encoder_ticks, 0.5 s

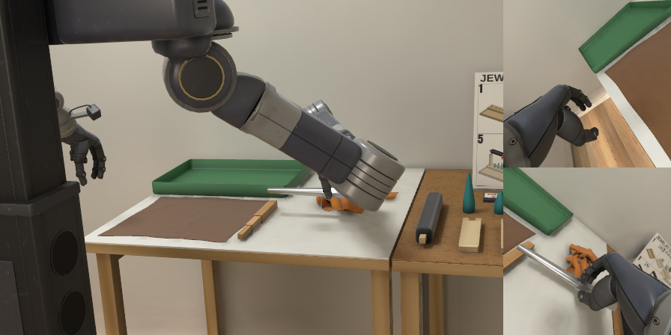R joints 62 55 -85 91 28 -52 36, 593 -275 850, 20 -1 -98, 98 -2 20, 17, tips 15 27 124, 24 59 126, 6 59 125, -10 41 57, -22 41 52. L joints 67 77 -96 100 52 -57 42, 528 288 882, 0 0 -100, -100 0 0, 43, tips 15 -18 124, 24 -76 125, 6 -76 125, -10 -40 66, -21 -39 60. Torso joints 548. Base. Camera -895 -644 1281, 91 34 -24, 33 -94 -7
2752,2673,1076,3089,2370,1451,2458,17,15,27,124,24,59,126,6,59,125,-10,41,57,-22,41,52,2814,2924,955,3190,2640,1402,2528,43,15,-18,124,24,-76,125,6,-76,125,-10,-40,66,-21,-39,60,548,0,0,2048

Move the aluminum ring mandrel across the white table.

2579,2639,1093,3154,2228,1299,2629,3,17,46,119,22,49,122,6,51,122,-11,42,56,-22,42,51,2814,2923,955,3190,2640,1402,2528,43,15,-17,125,24,-75,126,6,-76,125,-10,-40,65,-21,-40,60,549,0,0,2048
